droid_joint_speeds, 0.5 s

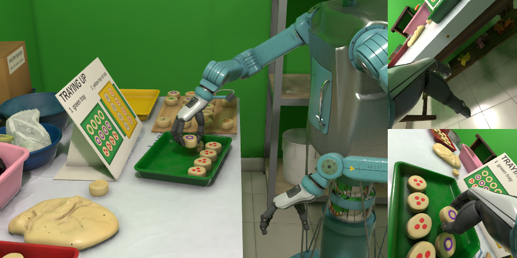R joints 61 22 -67 99 32 -73 42, 528 -27 848, 0 0 -100, 90 43 0, 40, tips 15 18 124, 21 73 126, 4 73 126. L joints -31 28 -14 129 -9 -52 36, 275 240 695, 0 0 -100, -100 0 0, 96, tips 15 12 123, 21 -106 124, 4 -106 125. Torso joints 277. Base. Camera 560 1309 1449, -3 -92 -39, -100 4 -1

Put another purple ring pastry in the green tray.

[-0.13, -0.02, -0.05, -0.14, -0.13, 0.19, -0.01, 0.74, 0.000, 0.000, 0.000, 0.000, 0.000, 0.000, 0.000, 0.000, 0.000, 0.00, 0.00, 0.00, 0.00, 0.00, 0.00, 0.00, 0.00, 0.000, 0.000, 0.000, 0.000, 0.000, 0.000, 0.000, 0.000, 0.000, 0.000, 0.000, 0.000, 0.000]
